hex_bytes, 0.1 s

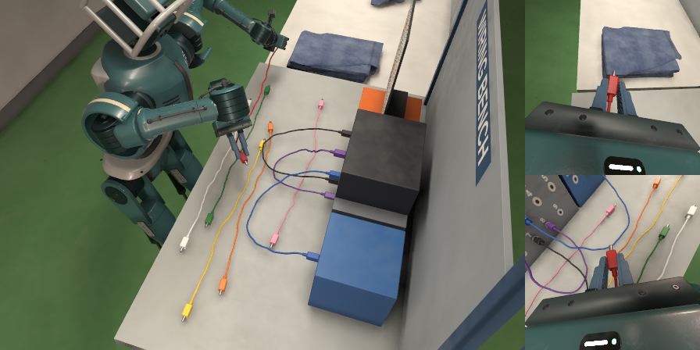R -36 1037 965, 33 64 -69, -90 1 -43, 17. L 101 1026 1554, 40 61 68, 86 1 -51, 17. Base. Camera 1166, 2 76 65, 100 -3 0

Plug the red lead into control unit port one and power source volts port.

84F7BC78B8C581675EFFF89189082279F7F386AFFA800800800
